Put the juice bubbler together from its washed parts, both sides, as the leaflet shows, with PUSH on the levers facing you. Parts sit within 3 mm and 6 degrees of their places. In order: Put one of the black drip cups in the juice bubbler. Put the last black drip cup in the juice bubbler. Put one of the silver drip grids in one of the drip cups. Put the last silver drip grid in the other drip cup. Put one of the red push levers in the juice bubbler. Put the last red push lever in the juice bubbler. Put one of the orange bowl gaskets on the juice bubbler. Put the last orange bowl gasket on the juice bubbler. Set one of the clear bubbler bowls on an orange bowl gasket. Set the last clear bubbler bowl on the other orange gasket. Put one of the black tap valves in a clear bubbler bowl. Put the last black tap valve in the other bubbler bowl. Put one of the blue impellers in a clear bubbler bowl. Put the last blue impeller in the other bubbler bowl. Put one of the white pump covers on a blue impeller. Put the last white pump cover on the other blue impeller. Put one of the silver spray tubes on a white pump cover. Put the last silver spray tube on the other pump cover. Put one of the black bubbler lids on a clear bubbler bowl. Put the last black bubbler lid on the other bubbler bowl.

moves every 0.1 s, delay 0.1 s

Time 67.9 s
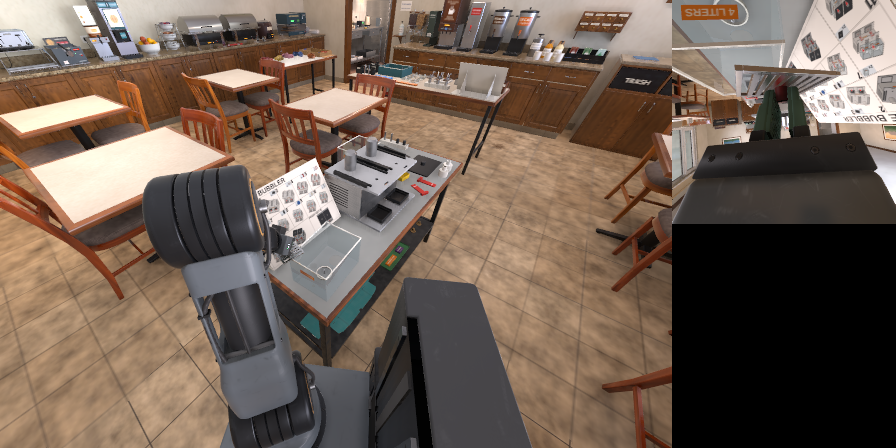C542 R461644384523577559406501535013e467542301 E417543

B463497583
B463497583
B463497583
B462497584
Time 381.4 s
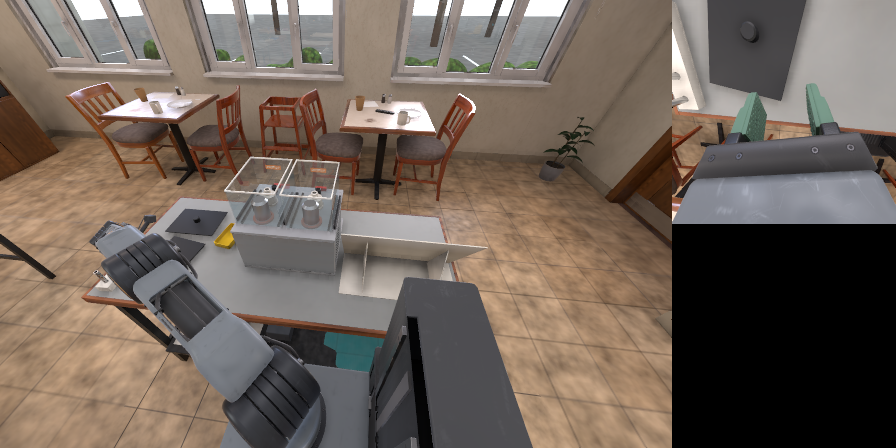C542 R349663385496592540599499512050e416588319 E417543

B562500498
B559500498
B554500498
B549500499
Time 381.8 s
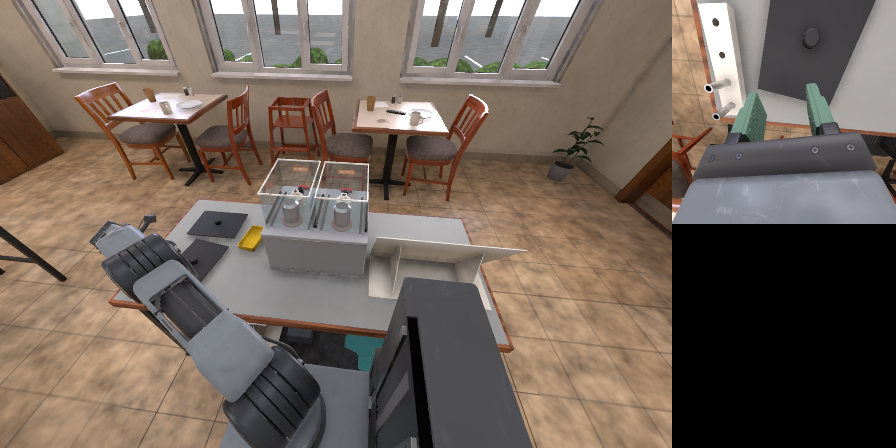C542 R349663385496592540599499512050e416588319 E417543

B543500499
B537500499
B530500499
B524500500
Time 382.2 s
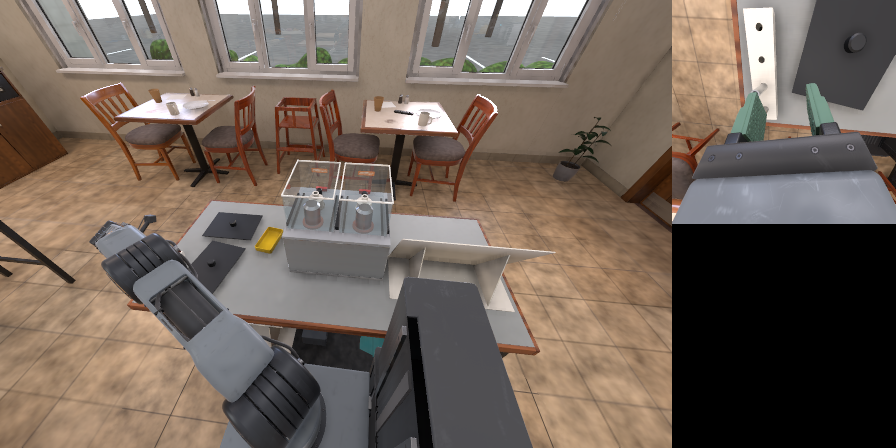C542 R349664385496592540599499512050e417588319 E417543

B517500500
B509500500
hold
hold
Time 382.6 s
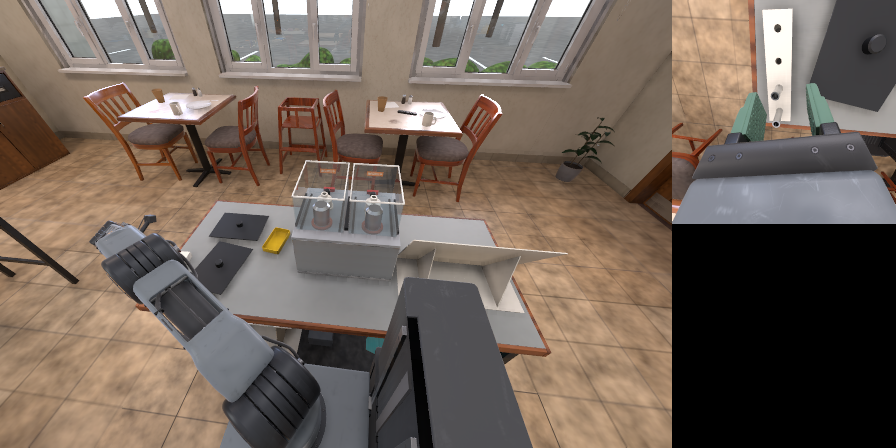C542 R349663385496592540599499512050e416588319 E417543

hold
hold
R498496500500497500482
R496493500500493500500
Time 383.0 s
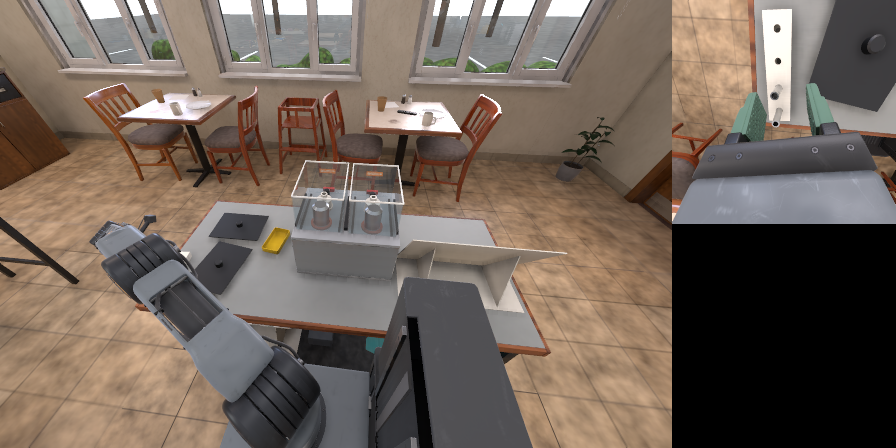C542 R349663385495592540599499513050e416588319 E417543

R493495499500488500500
R491502499500485500500
R491510499500484500500
R492516499500484501500
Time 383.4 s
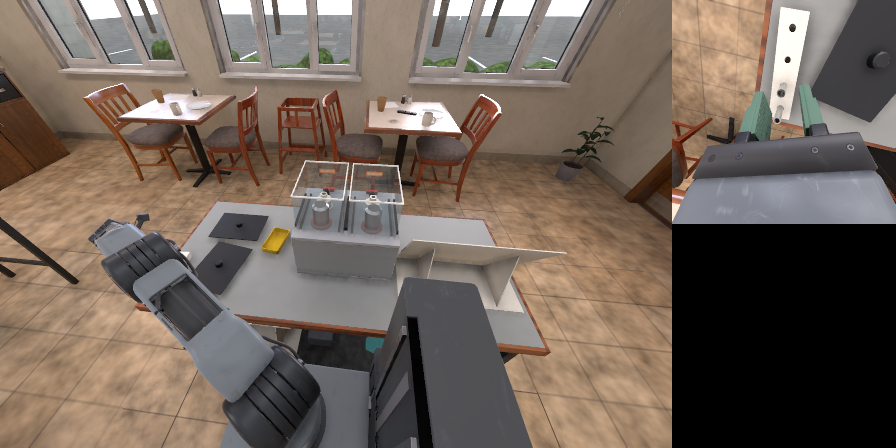C542 R345664385486592537593499536032e416588320 E417543

R494519499500487501500
R496518499500491500500
R498512499
hold
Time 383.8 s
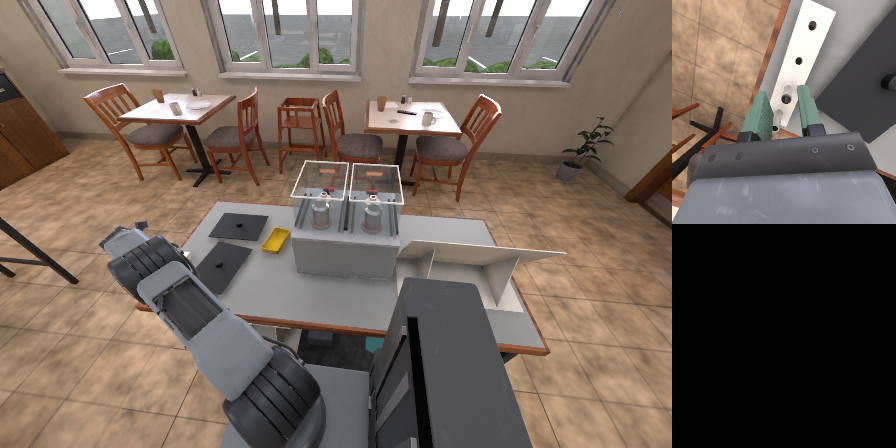C542 R343671384482592535589499546032e415591321 E417543

hold
R501512500
R501524500500500501500
R501528500
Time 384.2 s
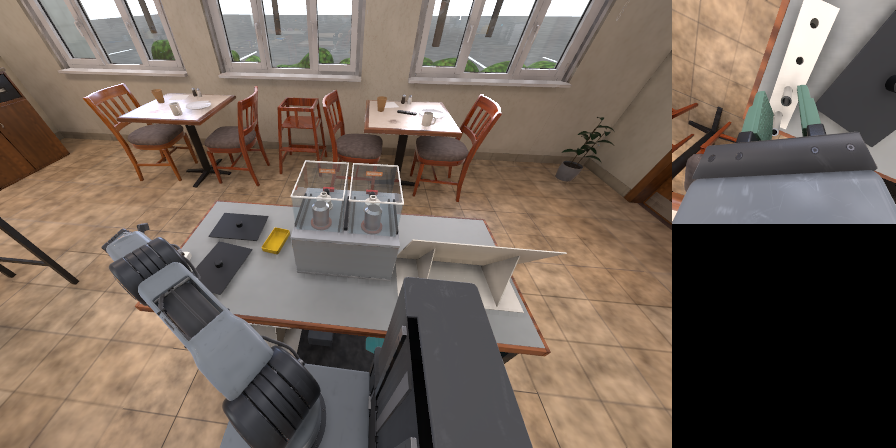C542 R343676384482592535589500546032e415594321 E417543

R500522500
R500513500
hold
hold
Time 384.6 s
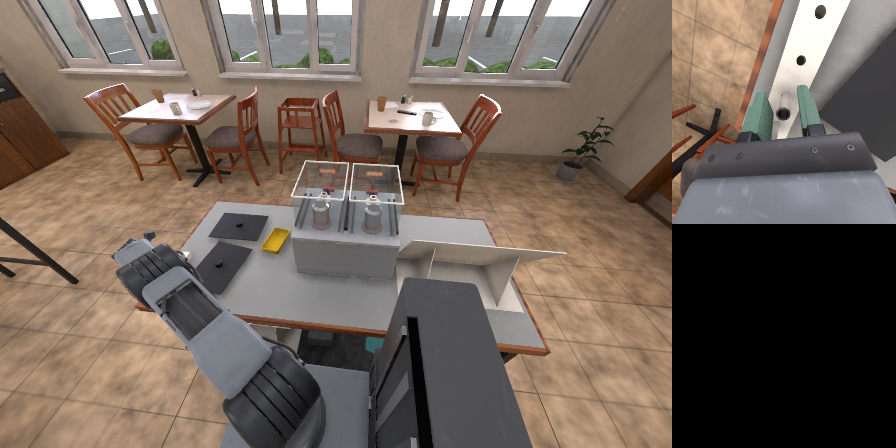C542 R343682384481592535589500546032e414598322 E417543

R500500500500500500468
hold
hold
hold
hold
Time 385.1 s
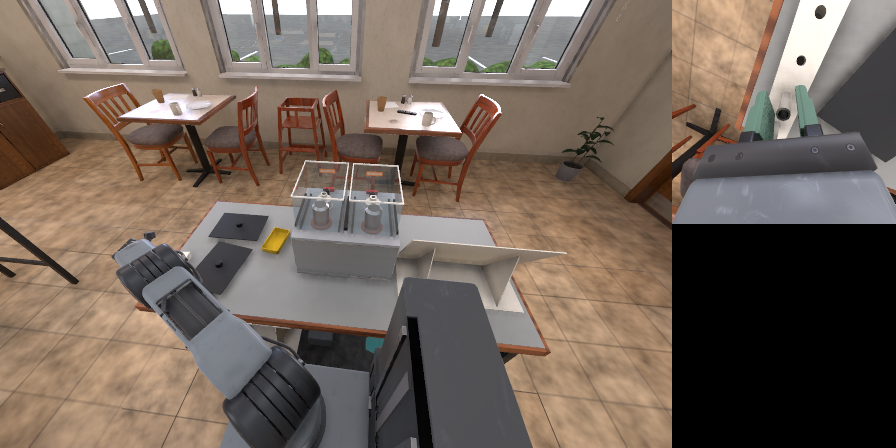C542 R343682384481592535589500546020e414598322 E417543

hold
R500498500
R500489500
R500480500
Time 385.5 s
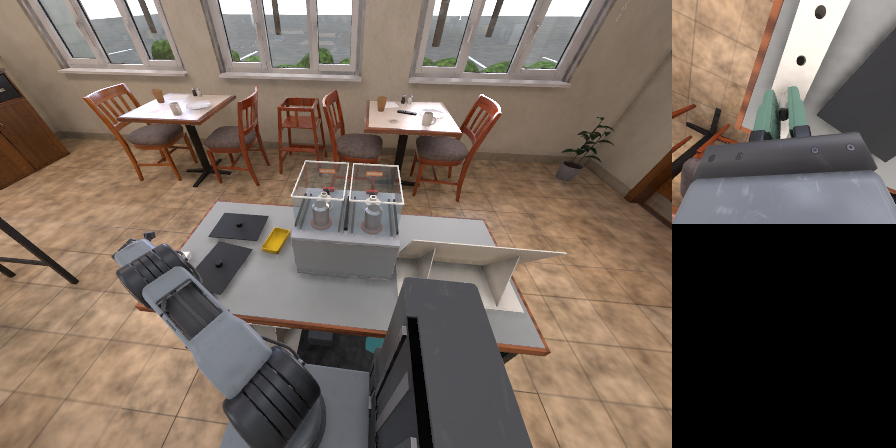C542 R344680384481592535589500546013e414596322 E417543

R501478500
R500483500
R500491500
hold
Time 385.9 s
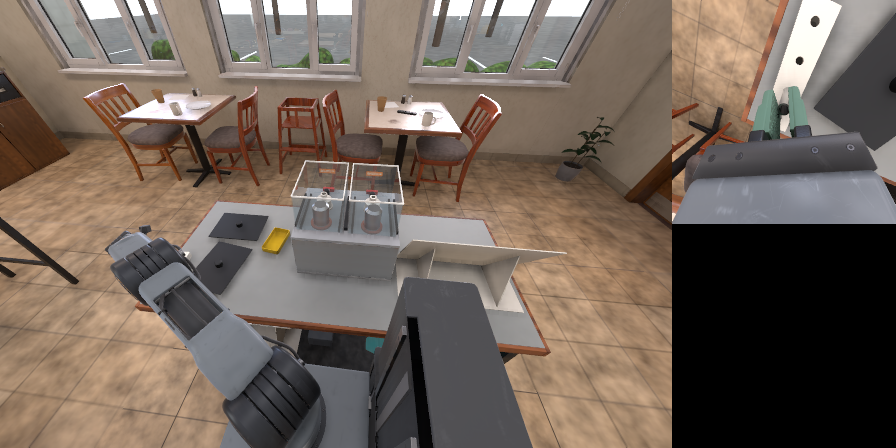C542 R343673385481592535589500546012e415592321 E417543

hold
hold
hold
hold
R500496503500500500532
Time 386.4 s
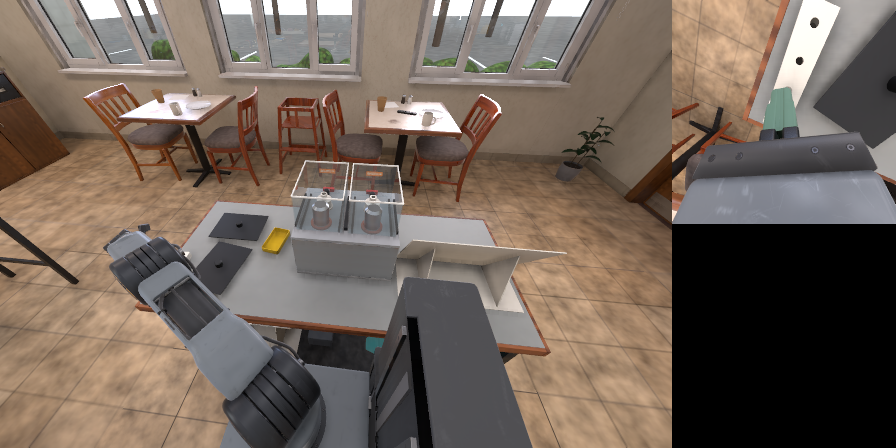C542 R344673385481592535589500546000e415592321 E417543

R499492506500500499500
R500494505
hold
R500499500
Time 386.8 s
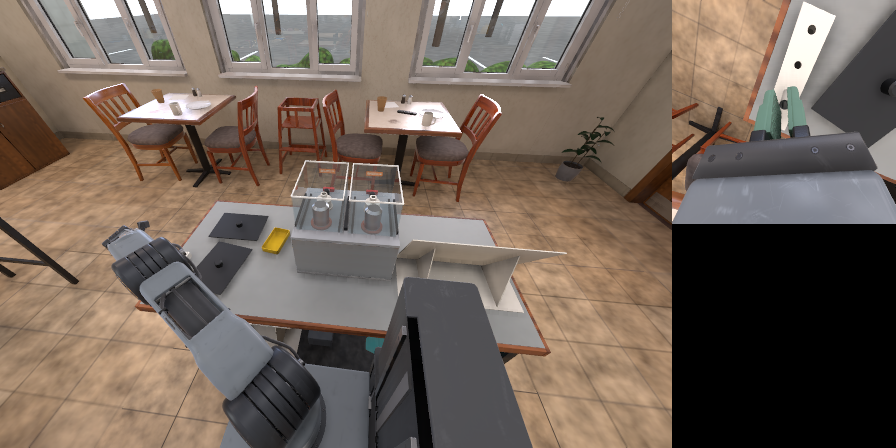C542 R343671386482592535589500546026e415593322 E417543

hold
hold
hold
R500506496
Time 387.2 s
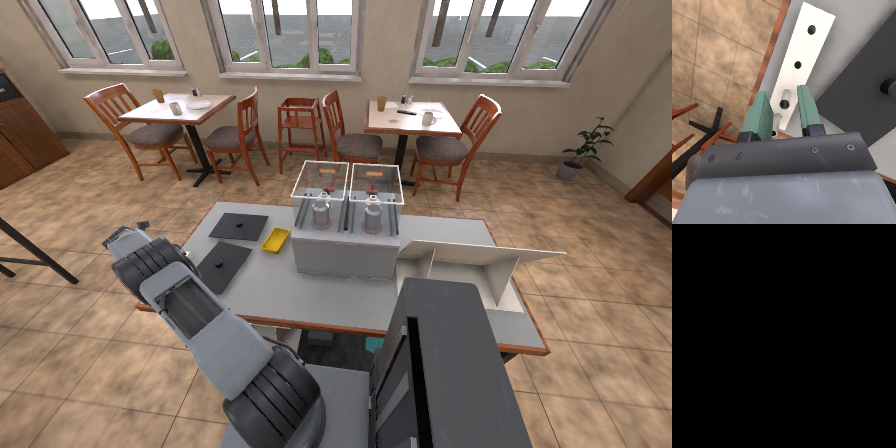C542 R343671386482592535589500546032e415593322 E417543

R500512493
R500517495
R500520499
R500520500
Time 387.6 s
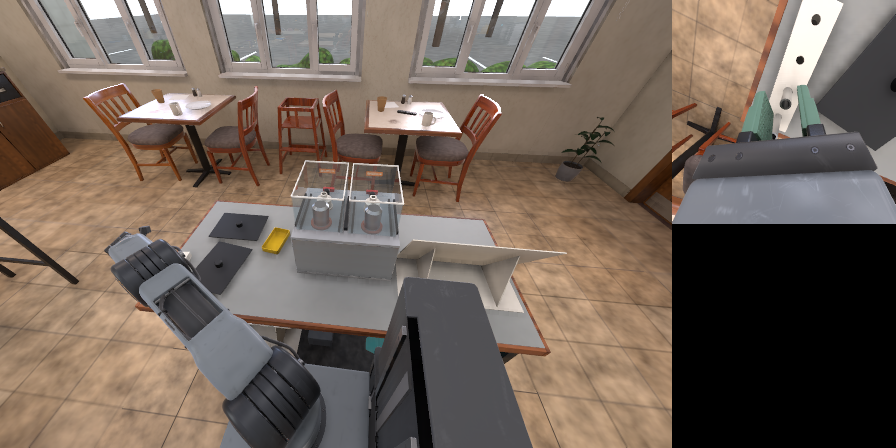C542 R343679384482592535589499546032e414595321 E417543

R500516500
R500509500
hold
hold
